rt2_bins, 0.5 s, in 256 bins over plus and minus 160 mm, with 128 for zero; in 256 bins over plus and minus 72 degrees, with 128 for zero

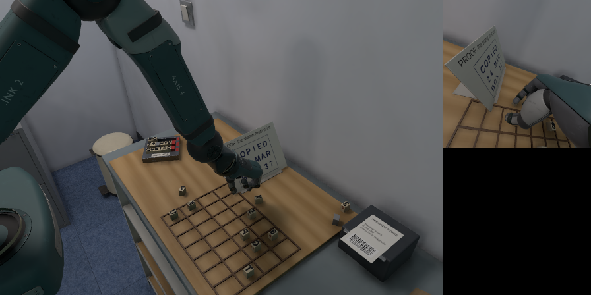R 575 21 72, 0 25 -97, 94 -34 -9, 14, tips 15 26 124, 15 67 126, 7 43 74. Base. Camera 207 -482 655, 43 69 -58, 82 -57 -6

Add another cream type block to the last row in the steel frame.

0 142 116 119 129 128 124 216 128 128 128 128 128 128 128 128 128 128 128 128
